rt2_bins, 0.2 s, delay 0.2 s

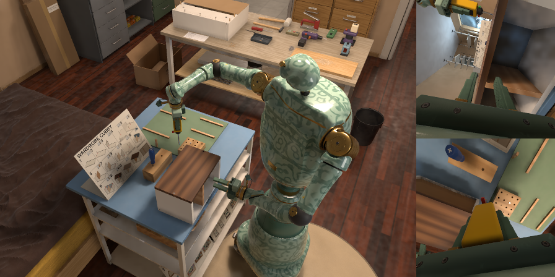R 388 -481 304, 0 0 -100, -37 -93 0, 42. L 372 -128 183, 53 -85 0, -1 0 -100, 34. Base. Camera 1001 823 1562, -38 -62 -69, -85 52 0

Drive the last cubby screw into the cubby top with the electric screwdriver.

0 97 107 101 130 128 128 181 128 128 128 128 128 128 177 128 128 128
